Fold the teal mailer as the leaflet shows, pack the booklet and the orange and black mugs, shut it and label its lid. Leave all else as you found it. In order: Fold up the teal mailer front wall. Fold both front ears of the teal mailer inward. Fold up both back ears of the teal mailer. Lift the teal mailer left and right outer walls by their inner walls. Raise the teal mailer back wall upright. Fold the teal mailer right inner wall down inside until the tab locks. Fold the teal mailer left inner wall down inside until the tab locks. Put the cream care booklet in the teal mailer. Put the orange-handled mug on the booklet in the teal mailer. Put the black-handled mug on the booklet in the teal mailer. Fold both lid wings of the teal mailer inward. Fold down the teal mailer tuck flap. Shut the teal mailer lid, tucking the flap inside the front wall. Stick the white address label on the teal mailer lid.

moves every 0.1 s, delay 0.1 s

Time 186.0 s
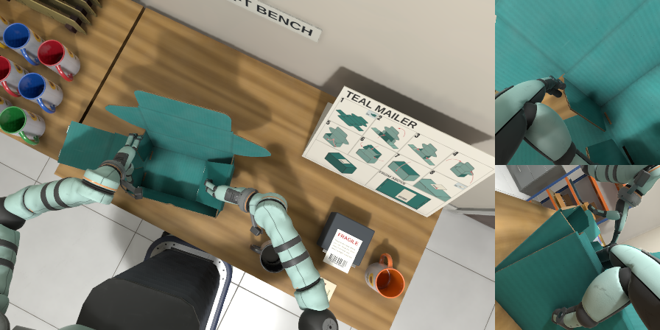C584 R477755260474591532408467520050t512509605i517573606m503570605e538715177 L419745276499599489489489401081t513532589i518387588m503390591e347719240

R497498500t500498500i500503500m500503500 L499503497i501506505
R497498500t500494500i500506500m500506500 L498503496i501508506
R498498500t501493500 L498503495i500509506
Rt501494500 L498502494i500510507
Rt501497500 L498503493i500511507
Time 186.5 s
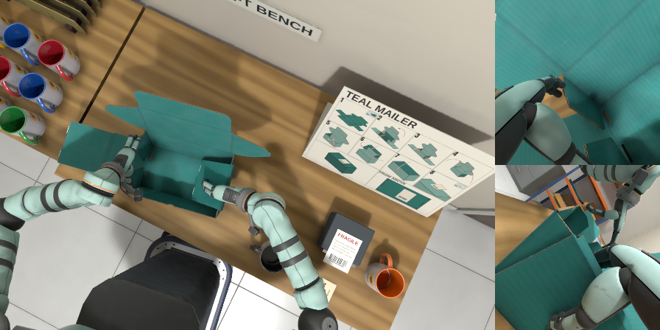C584 R476755260474591532408467520064t512502605i517580606m503577605e538715178 L419745275499599489489489401081t513532589i518386587m503390591e346720240

Rt500500499 L497503493i500511507
Rt500501500 L497503493i500511508
L498504494
L498504494i500510508
Ri501500500 L497505493i500511508
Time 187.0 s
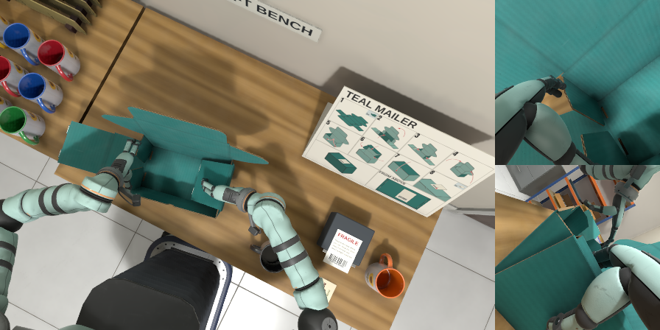C584 R476755260474591532408467520066t513501604i517580605m503578605e538715178 L418745272499599490489490401081t513532589i518388588m503390591e345720239

L497505493
L498505494i500512508
L498505495
L498505496i500512507
hold
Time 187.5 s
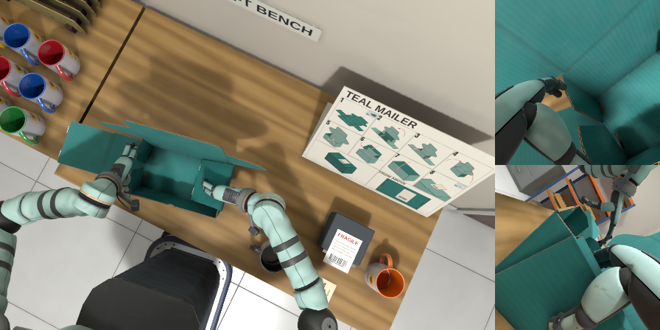C584 R476755260474591532408467520066t513501605i518581605m503578605e538715178 L417745269500600490489490401081t513532589i518389589m503390591e344721238

L499505498
Ri499500500 Li499512507
Li499513508
hold
hold
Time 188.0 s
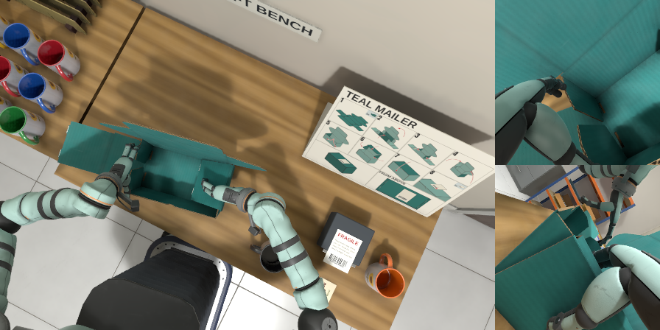C584 R476755260474591532408467520066t513501605i517581605m503578605e538715178 L417746269500600491489491401081t513532589i518389589m503390591e344721238

hold
L499507498499500501500i500514508
L499508498502500501500
L498509498503500500500
L499509498502500500500
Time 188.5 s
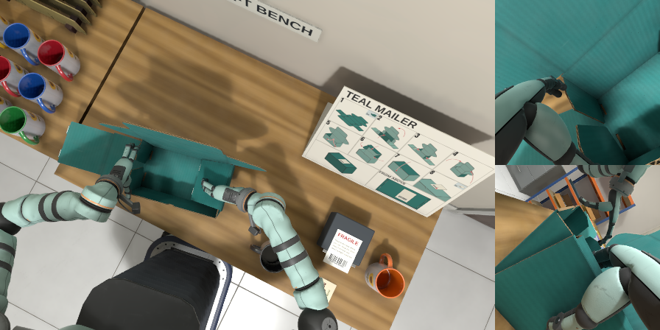C584 R476755260474591532408467520066t513501605i517581605m503578605e538715178 L417746269500600496489496401081t513532589i518390589m503390591e343722237

L499508498501500500500
L499508498501500500500i499513508
L499507499500500501500
L499507499499500501500
L499508500499500501500
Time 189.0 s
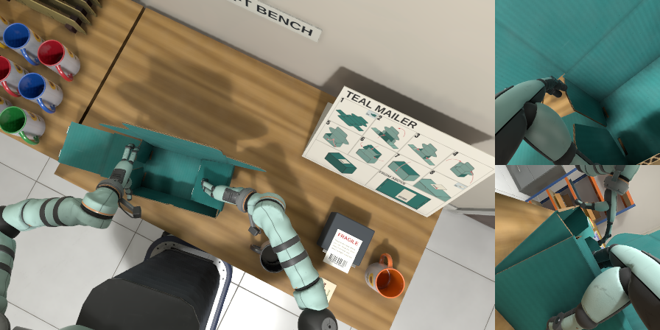C584 R476755260474591532408467520066t513501605i517581605m503578605e538715178 L417748270501600504489504401081t513532589i518391590m503390591e342724235

L499508500500500500500
Rm501500500 L499508501t499499500
L499508501499500501500
Li500511507
Lt499499501i500510506
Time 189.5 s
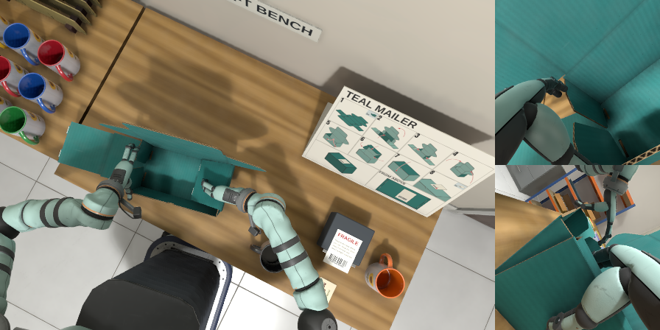C584 R476755260474591532408467520066t513501605i517581605m504578605e538715178 L417748270501600506489506401081t513532588i517392591m503390591e342724235

Lt500499501
Lt501499501
Li501509506
L499508501i501509505
L500508502i501508505
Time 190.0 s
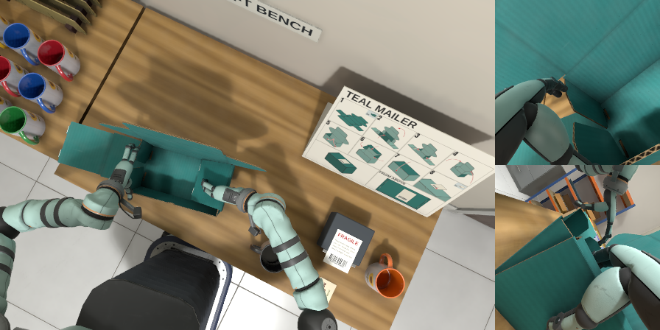C584 R476755260474591532408467520066t513501605i517581605m504578605e538715178 L417748270501600506489506401081t513531588i517391591m503390591e342724235

L500508503
L500508504i501508505
L500508503i501508505
L500508502t501499502i501508505
L499508501i501508505
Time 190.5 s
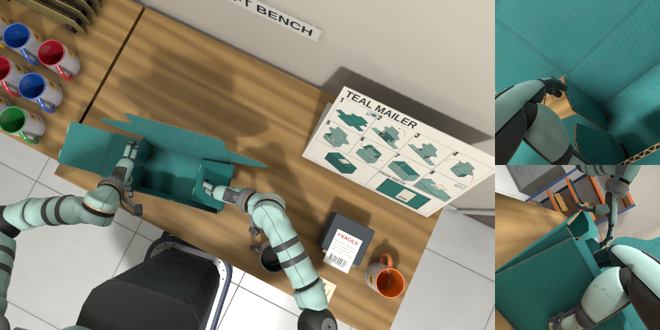C584 R476755260474591532408467520066t513501605i517581605m504578605e538715178 L418748271501600506489506401081t513531588i518391590m503390591e343723235

Ri501498500
Rt500503500m500499500 Lt500499501
Rt500507501i500496501m500497500 Li500507505
R499499501500501500500 Lt499500501
R498498501501503504500t500507500i500495501m500497500 Lt499500500
R498498501502505506500t500506500
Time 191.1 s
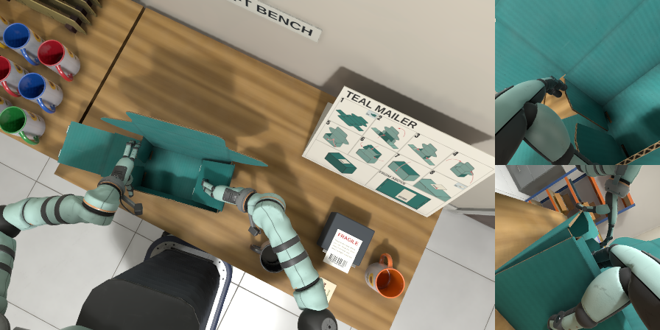C584 R476755260474591532408467520063t513503605i518579606m504577605e538715178 L418748272501600505489505401081t514531589i518390590m503390591e343723235

R499499500501504503500t500506500
R500500500499502499500t501507500i500497500m500498500
R500501500499500497500t501507500
R500501500499500496500
R500501500499500496500t501506500i500497500m500498500
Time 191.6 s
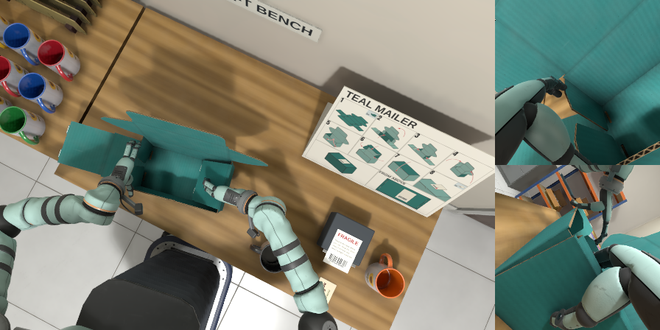C584 R476755260473590535411463525056t512506605i518575606m504574605e538716176 L418748272501600505489505401081t513531589i518390590m503390591e343723236

R501501500499500496500t501507500i500496500m500497500 Lt499500500
R501501500498500495500t501508499i500495499m500496499
R501501500498500495500t501509499i499493499m500496499
R500501500498500495500t502510498i499492499m500495499
R500501500498500494500t502512498i500491499m500493500 Li501509505
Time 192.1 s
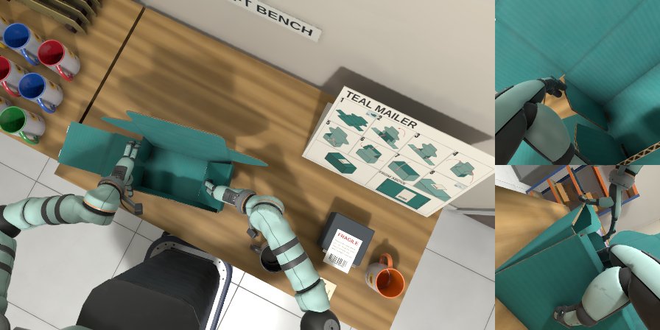C584 R477756260481593532408472526045t513513605i518570605m504570605e539713178 L418748272500600505489505401081t513531589i518390590m503390591e343723235

R500501500498500493500t502513498i500491499m500493500
R500501500498500493500t502513498i500491499m500493500
R500501499498500493500t501515497i500491499m500494499 Li501508506
R500501499498500493500t501515497i500492499m500494499
R500501500498500494500t502516496i500492498m500494499
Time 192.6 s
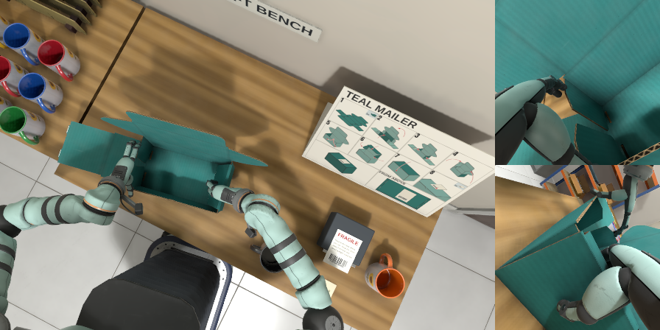C584 R478757260493595529405484527027t513521604i517560605m504560604e540709181 L418748272500600505489505401081t512531589i518390589m503390591e343723236

R500501500498500494500t502516495i500492498m500494499 Lt500499500
R500502500498500494500t502516495i500492498m500495499
R499501500499500495500t502516495i500493498m500495499
R498501500499500495500t502515495i500494498m500496499 Lt501499501
R499502500499500496500t503516495i500494499m500496500 Lt502499501
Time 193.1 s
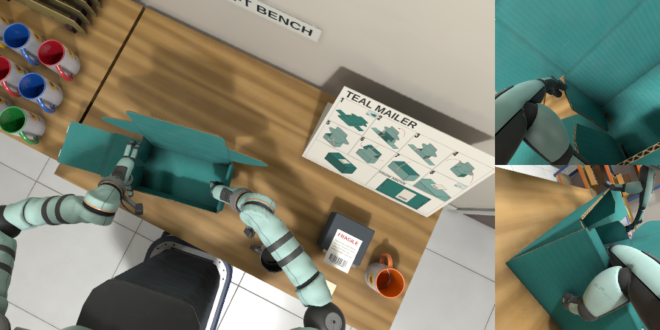C584 R480758259503596526404496527010t513530602i517551603m504552603e540706183 L418748272500600505489505401081t512531588i518390590m503390591e343723235

R498501500499500498500t503516494i500494499m500496500 L498508500499500500500
R498501500t503516493i500493498m500495499
Rt503518492i500491497m500494498
Rt504519492i499490497m500493498
Rt504520491i499489496m500493497 Lt502499502
Rt504522490i499488496m500492497 Li500509506
Rt504523489i500488495m500491496
